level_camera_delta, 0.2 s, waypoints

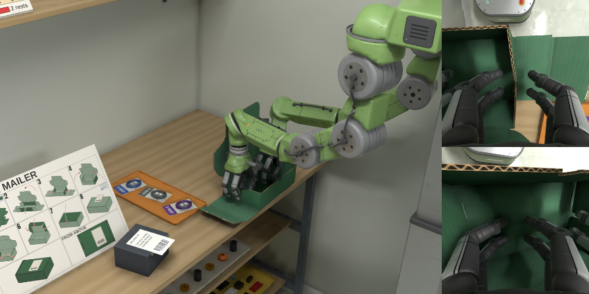R 180 1068 1764, -21 94 -27, -57 -34 -75, 26, tips 19 -19 145, 18 23 146, -18 23 147, -18 -21 146. L 88 1044 1640, 5 100 -1, -64 3 -77, 42, tips 18 29 146, 18 -29 146, -18 -29 147, -18 29 147. Base. Camera 1091, 1 47 88, 100 -3 0

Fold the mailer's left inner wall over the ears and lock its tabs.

R501505498500500500508t499492502i500500500m500500499r500496502 L494458491503499498501t500500500i500500500m500500500r500501500 B500500500
